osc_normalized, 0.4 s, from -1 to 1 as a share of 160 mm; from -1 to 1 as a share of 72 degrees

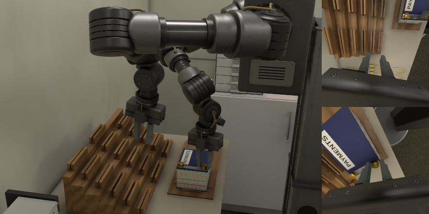R 229 57 109, 0 0 -100, -96 28 0, 26. L 408 195 259, 13 -8 -99, -98 15 -14, 28. Base. Camera 101 1290 830, 21 -90 -38, -98 -22 0

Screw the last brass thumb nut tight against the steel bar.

[0.001, 0.000, -0.003, 0.000, -0.001, 0.654, 0.53, 0.000, 0.000, 0.000, 0.000, 0.000, 0.000, 0.50, 0.000, 0.000, 0.000]
